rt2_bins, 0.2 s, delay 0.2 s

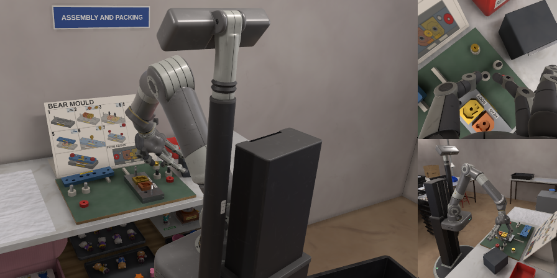R 591 -157 83, 23 -43 -87, -83 -56 6, 22, tips 0 -24 176, 30 120 161, 0 21 178, -30 119 162. Base. Camera -639 730 812, 67 -63 -38, -66 -75 6

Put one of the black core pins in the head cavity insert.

0 128 128 117 128 128 130 223 128 130 128 128 128 128 128 126 128 128 128 128 128 128 128
